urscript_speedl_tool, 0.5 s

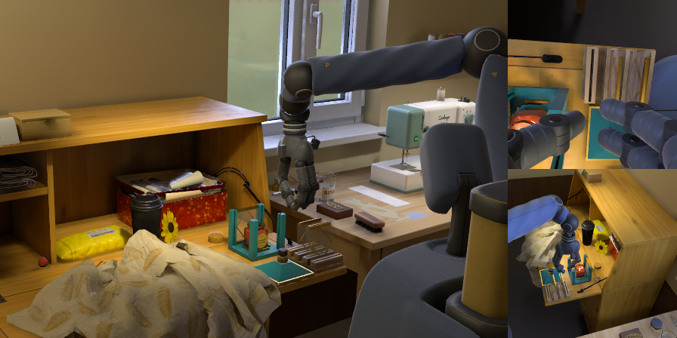R 126 584 1806, 5 100 -6, 61 -8 -79, 12, tips 0 -18 176, 15 16 178, -15 17 178. Base. Camera 740, 1 27 96, 100 -3 0

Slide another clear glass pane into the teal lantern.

speedl(in_tool([0.051, 0.128, 0.011, 0.01, 0.01, 0.00]), a=5)
rq_move(236)
set_thumb([0.000, 0.000, 0.000])
set_index([0.000, 0.000, 0.000])
set_middle([0.000, 0.000, 0.000])
set_base([0.000, 0.000, 0.000])
